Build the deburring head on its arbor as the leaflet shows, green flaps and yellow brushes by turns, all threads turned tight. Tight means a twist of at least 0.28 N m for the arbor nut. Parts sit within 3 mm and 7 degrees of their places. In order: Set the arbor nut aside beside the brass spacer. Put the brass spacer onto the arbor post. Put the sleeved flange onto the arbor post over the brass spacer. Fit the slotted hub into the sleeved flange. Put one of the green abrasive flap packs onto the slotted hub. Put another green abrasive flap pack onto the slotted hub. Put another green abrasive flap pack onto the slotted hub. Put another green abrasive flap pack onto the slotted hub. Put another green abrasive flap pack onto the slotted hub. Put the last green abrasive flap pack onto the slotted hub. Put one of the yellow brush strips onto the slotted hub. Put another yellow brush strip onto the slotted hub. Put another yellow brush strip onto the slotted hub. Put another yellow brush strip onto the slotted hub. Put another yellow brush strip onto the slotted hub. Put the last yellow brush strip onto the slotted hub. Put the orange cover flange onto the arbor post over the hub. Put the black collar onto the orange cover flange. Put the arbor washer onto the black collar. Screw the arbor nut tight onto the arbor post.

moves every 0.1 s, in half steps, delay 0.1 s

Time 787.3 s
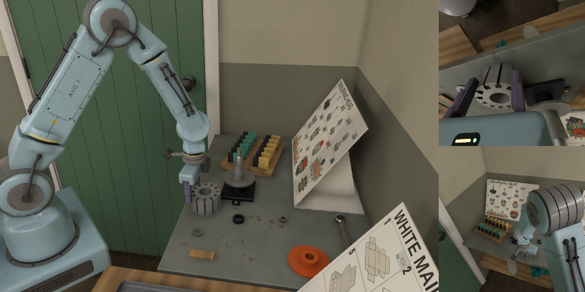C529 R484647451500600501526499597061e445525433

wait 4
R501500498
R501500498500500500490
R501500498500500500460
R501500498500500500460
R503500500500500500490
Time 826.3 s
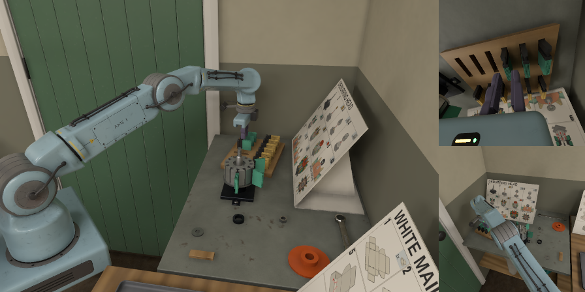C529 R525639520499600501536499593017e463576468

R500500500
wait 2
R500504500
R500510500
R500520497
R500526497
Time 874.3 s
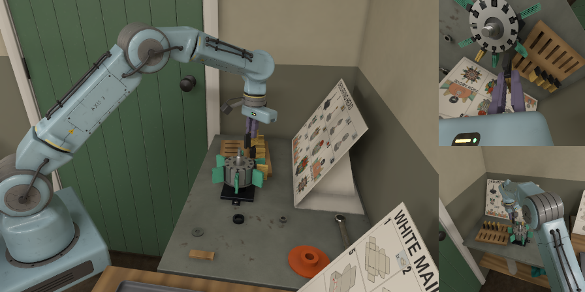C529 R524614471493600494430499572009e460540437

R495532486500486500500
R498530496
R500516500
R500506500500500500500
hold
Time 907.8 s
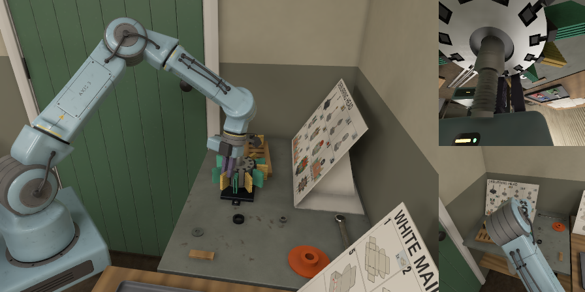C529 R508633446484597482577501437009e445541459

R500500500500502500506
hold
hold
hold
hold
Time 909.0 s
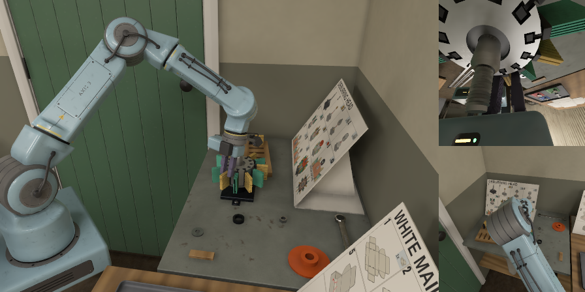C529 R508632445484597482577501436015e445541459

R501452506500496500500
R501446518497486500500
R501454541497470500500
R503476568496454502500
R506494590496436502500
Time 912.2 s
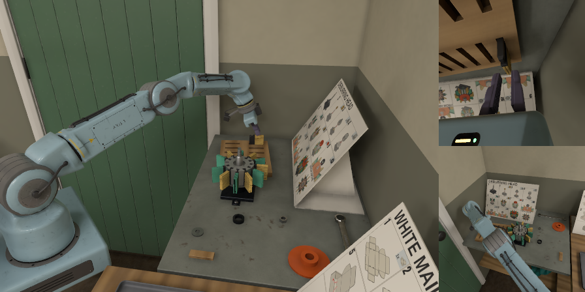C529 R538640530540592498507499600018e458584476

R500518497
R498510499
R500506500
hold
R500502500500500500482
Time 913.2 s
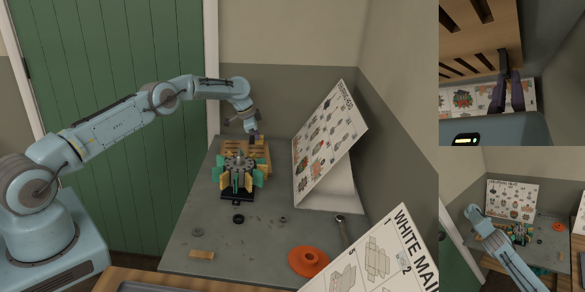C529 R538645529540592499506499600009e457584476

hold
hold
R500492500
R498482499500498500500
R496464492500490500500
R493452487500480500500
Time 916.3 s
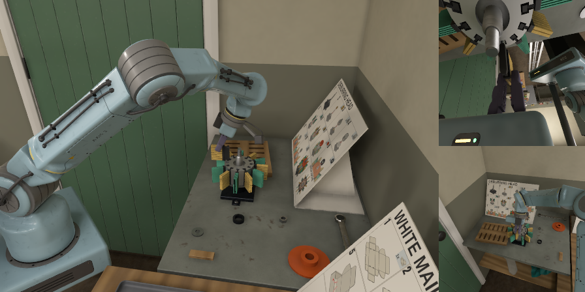C529 R501618460460591508483502401009e472544396

hold
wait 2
R499502502
R499504502499500502500
R497508500
R498510499500502503500
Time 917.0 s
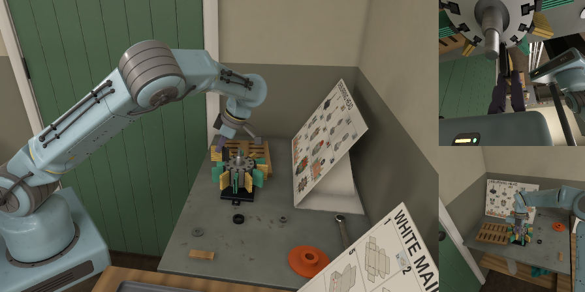C529 R500619460460591508483501401009e473544397

R500508500
hold
R499502502
hold
R500500500
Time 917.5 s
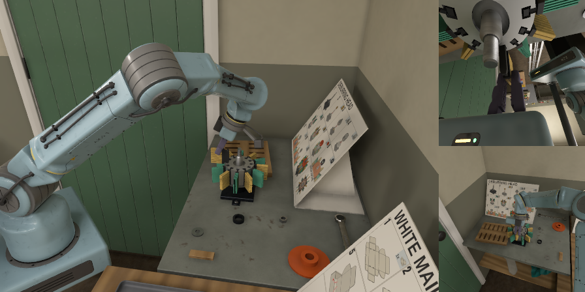C529 R500620460459591509482501402009e474545396

hold
R500500500
R500506500
R500516500
R500530500e514518495
R500542500
R500542500
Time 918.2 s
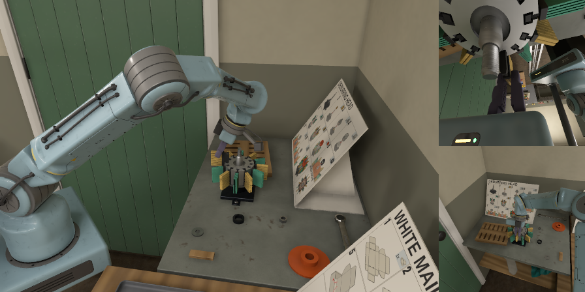C529 R500624460459591508482501402009e475547396

R500534500
R500520500
R500510500
R500504500
hold
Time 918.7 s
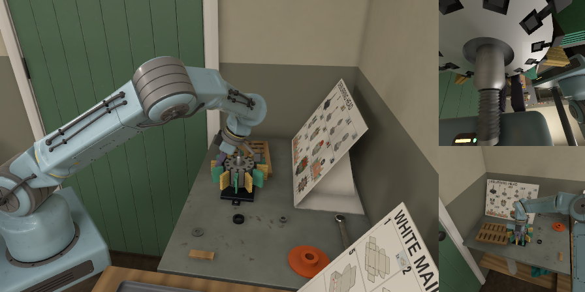C529 R500631460459591509482501402009e478551396

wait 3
R500502500500500500510
R500502500500500500506
hold
hold
R500498497
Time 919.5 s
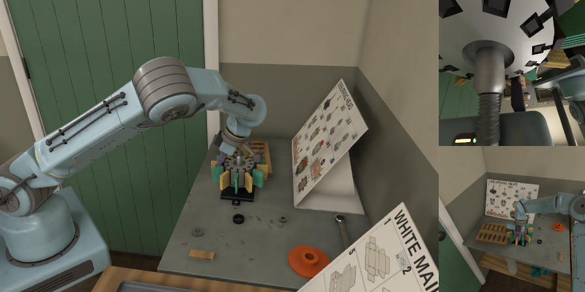C529 R500632460459591509482501402015e478551396

R498496496
R498492496
R500486497
R501472498
R501450498
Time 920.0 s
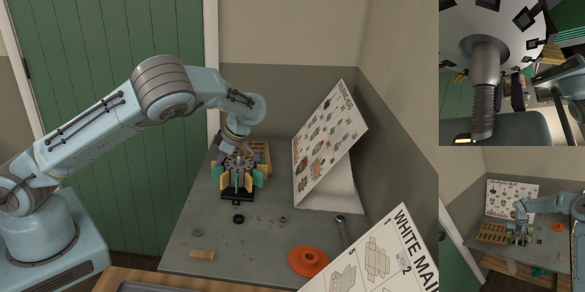C529 R500630459459591509482501402015e477550395

R507444490500508497503
R519450475499520494500
R537474452496536492506
R552500432496552489500
R559518419494560488506
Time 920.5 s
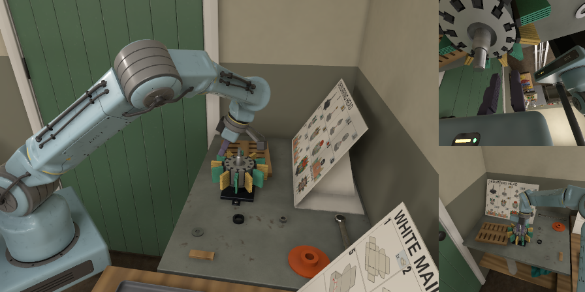C529 R504619453464592513468501405022e471542391

R563524412491564485500e485494451
R565526412488566486505e486496459
R565526409489566489500
R567526410487566490506
R566526407485566491500
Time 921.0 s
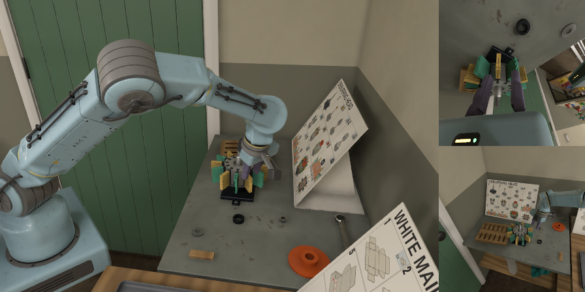C529 R521625430485597521420500440033e467541380

R565526409483566492505
R563526408484566495500
R562526409485564496505
R562528409484564498500
R554534420484556501503
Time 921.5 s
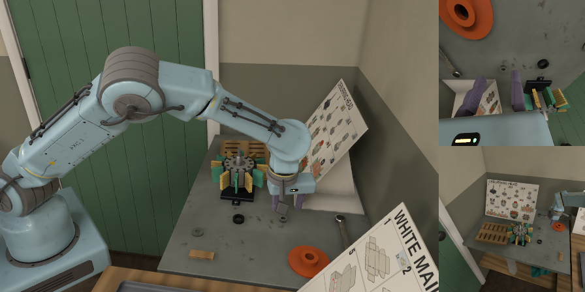C529 R539632405500599511400500498050e469544378

R542544439486544502500
R528552461492528501500
R515556481494514501500
R504546495
R502526501
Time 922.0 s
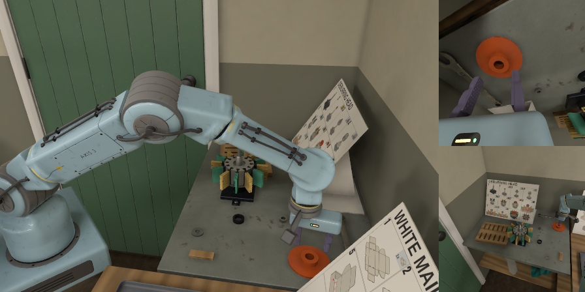C529 R548644390501600502406500534053e477554379

R498510499
hold
hold
hold
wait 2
R503508500
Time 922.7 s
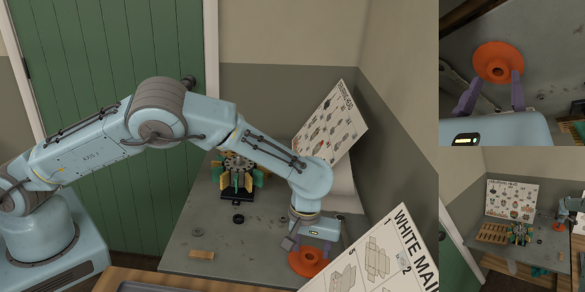C529 R548648390501600501406500534053e478556380

R503514500
R504522498
R504524495500500500497
R502520497
R503512500
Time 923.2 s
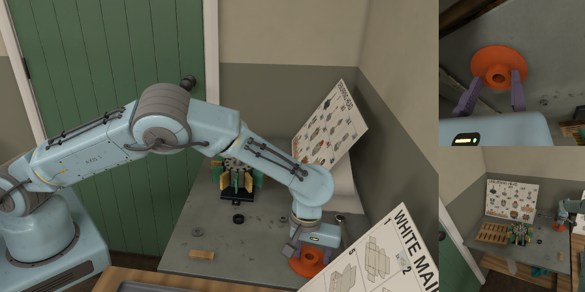C529 R549652389501600501406500534050e479558379

hold
hold
R500500500500500500460
R500500500500500500460
R500500500500500500460
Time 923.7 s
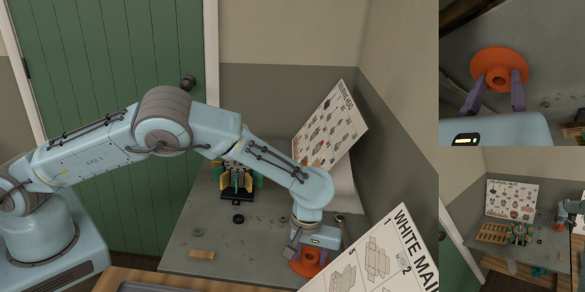C529 R550653390501600501406500534040e480560379

R500500500500500500490
R500500500500500500490
R500500500500500500490
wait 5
R500492500
R498482503
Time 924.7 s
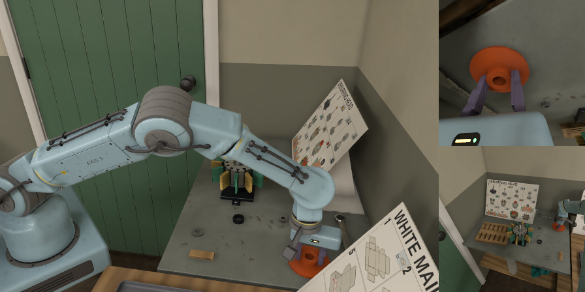C529 R550653389501600501406500534039e480560379

R491462515
R482446534
R472438556e473448519
R461440574500498500500
R454442583
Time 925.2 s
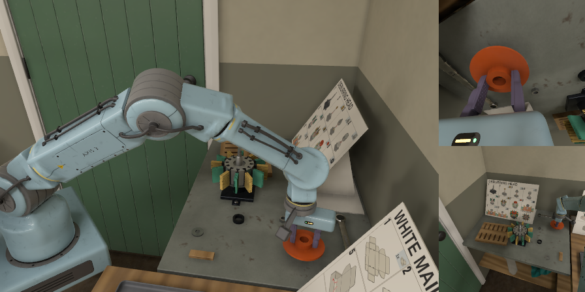C529 R546643397501600501406500534039e476551382

R452442589
R452444592
R452446589500498500500
R452446589
R452444589
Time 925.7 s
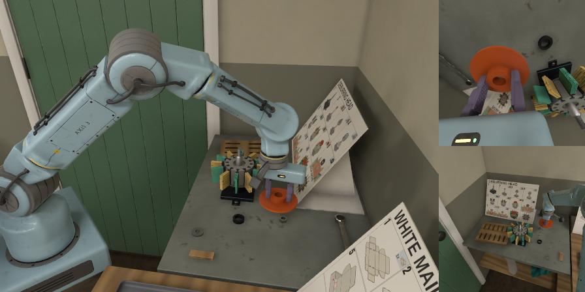C529 R533628420500600501405500532039e467537394

R452444589500498500500
R452444589
R452444589
R453448587
R456462580500498500500
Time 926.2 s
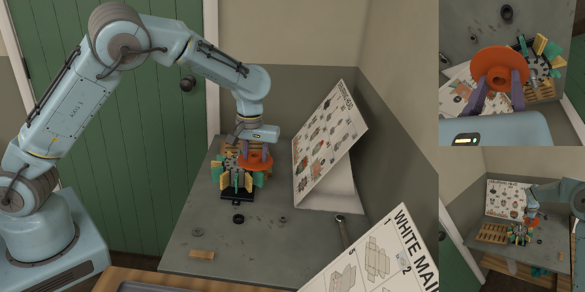C529 R520614445500600501405500531039e457527405

R463478568
R477504543e500502513
R487522523e509508505
R497522508e508508503
R499512502
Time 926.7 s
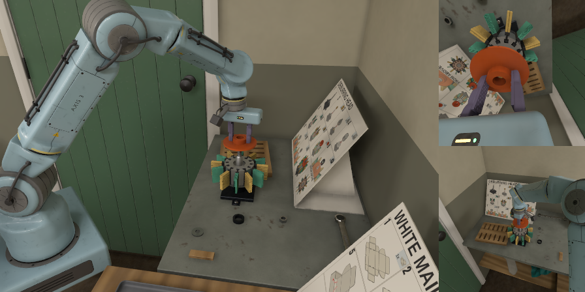C529 R512611460500600501405499531039e454526412

R500502500
hold
R500498500
hold
hold
hold
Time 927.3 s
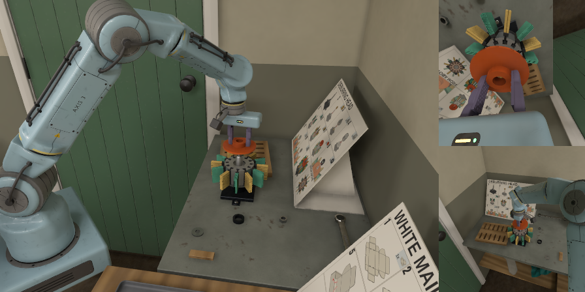C529 R512613460500600501405499531039e455527412

R500502500
R500510500
R499526502
R499536502
R500540500
R501536498
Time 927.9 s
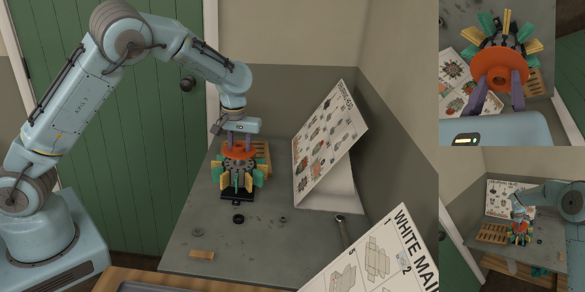C529 R511618460500600501405499531039e457528413

R500532500
R500528500
R500518500
R500506500
R500500500
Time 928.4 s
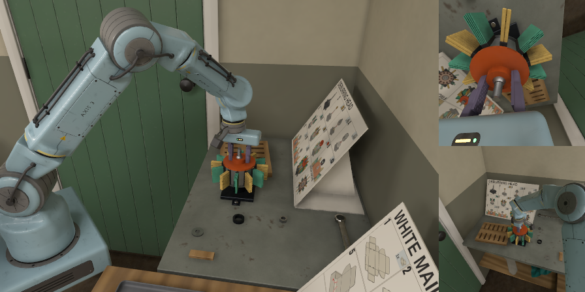C529 R512627460500600501405499531039e460532414

hold
hold
R500500500500500500510
R500500500500500500509
hold
hold
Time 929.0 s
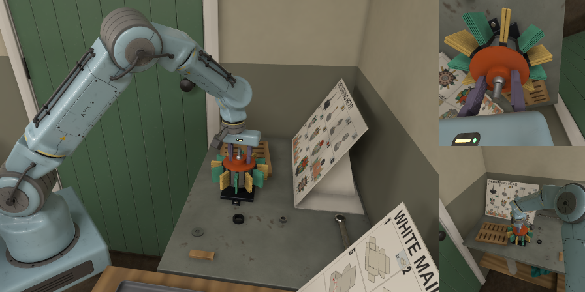C529 R512627460500600501405499531048e460532414

R497500500
R494498501
R494492501
R497486500
R499476494
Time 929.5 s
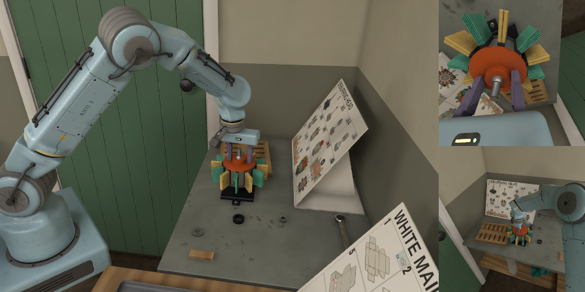C529 R511626460500600501405499531048e460531414

R500464487501500498500
R498468466507500498500
R497490438510502497500
R498516410512504497497
R498534400515504497500
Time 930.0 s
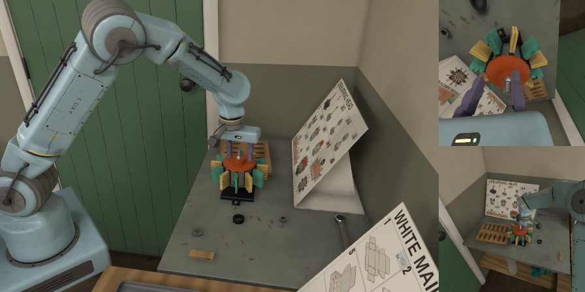C529 R510621450502600506405500532048e455526407

R498544400514502495500
R497550409512502497500
R497560435510502497500
R499576459507502498500
R501580483
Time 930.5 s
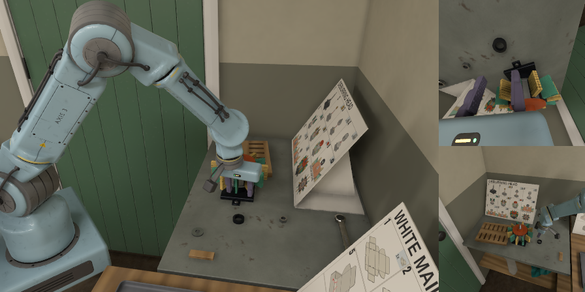C529 R510635428506598517406500534045e455527390

R500570493
R498550499
R499528502
R500510500
hold
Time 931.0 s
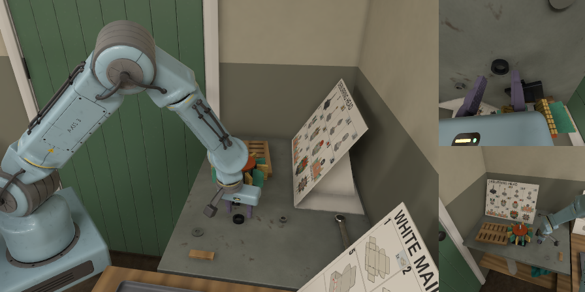C529 R510648427506598518406500534045e464535390

hold
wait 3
R502506501
R502512501500500500497
R503520500
R504522498
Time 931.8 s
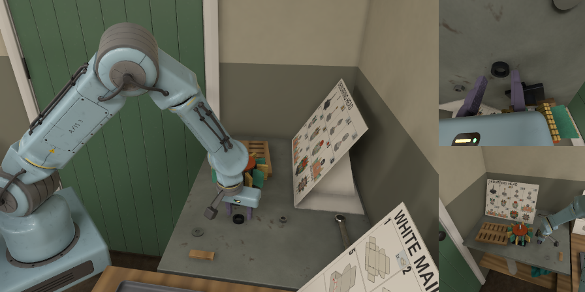C529 R510650427506598518406500534042e465535390

R504518498
R503510500
hold
hold
R501500498500500500460
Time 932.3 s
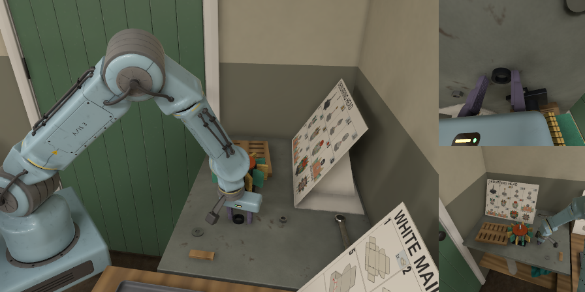C529 R511654427506598518406500534042e467538390

R501500498500500500460
R500500500500500500460
hold
hold
hold
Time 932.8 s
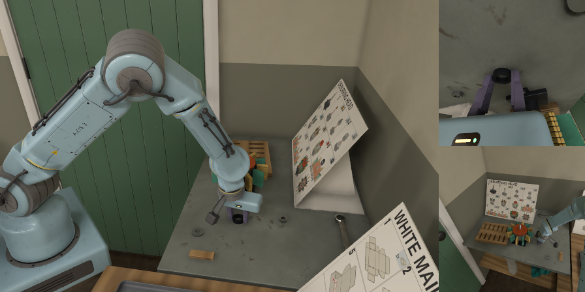C529 R511654427506598518406500534031e467538390

hold
hold
R500492500
R500480500
R500458500
R500438500e467468484
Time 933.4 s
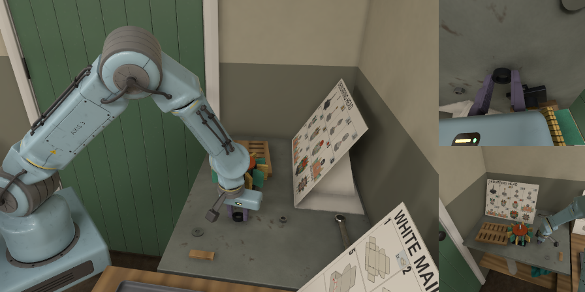C529 R511651426506598518406500534031e466537390

R499422504e458462486
R500416510e455460493
R502418530500498500500
R504422551
R502428570
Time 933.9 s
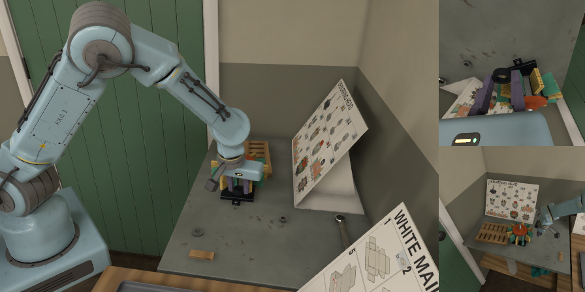C529 R511630431507598518406500533031e455527389

R505428582500498500500
R506430588500496500500
R504434586
R504452576500498500500
R504474561
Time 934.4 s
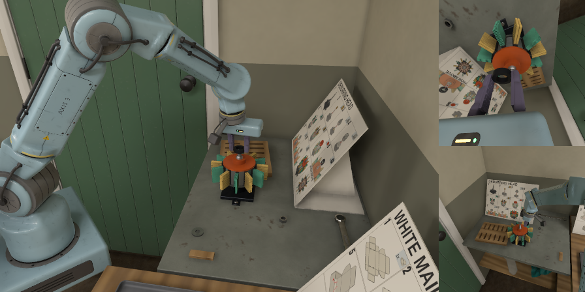C529 R512611453506598518405500531031e451523400

R502504540502498501500
R501524521
R501526506
R500514500
hold
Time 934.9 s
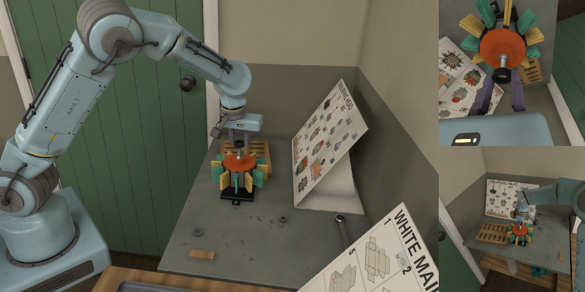C529 R513613460505598518405499530031e454525405

R500502500
hold
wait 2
R500506500
R500512500
R500526500
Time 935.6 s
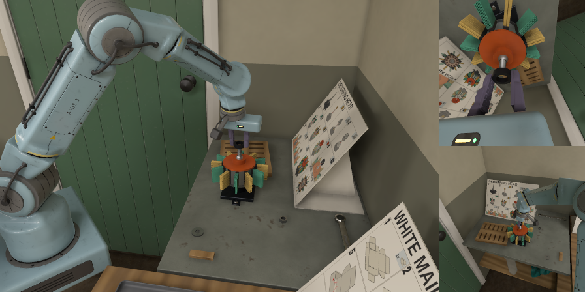C529 R513614460505598518405499530031e454526405

R500536500
R500538500
R500530500
R500518500
R500508500
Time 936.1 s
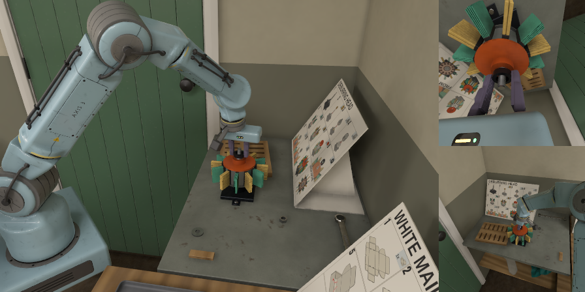C529 R513622460505598518405499530031e458528406

hold
hold
R500500500500500500510
R500500500500500500509
hold
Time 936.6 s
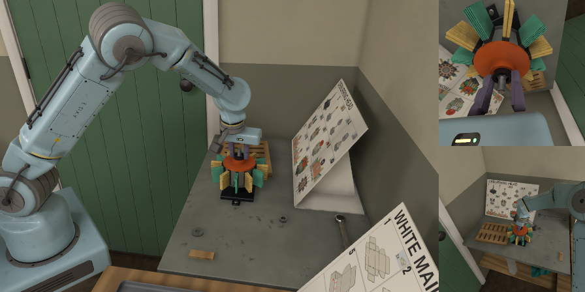C529 R513623460505598518405499531033e458529406

hold
hold
R497498500
R494496501
R496490502
R497484500
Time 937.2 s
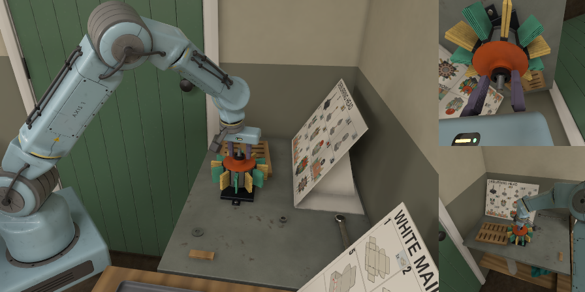C529 R512623460505598518405499531040e458528406

R493476490
R484476475497500500500
R470494454494502501500
R459518436493502502503
R451536419492502504500e477484467
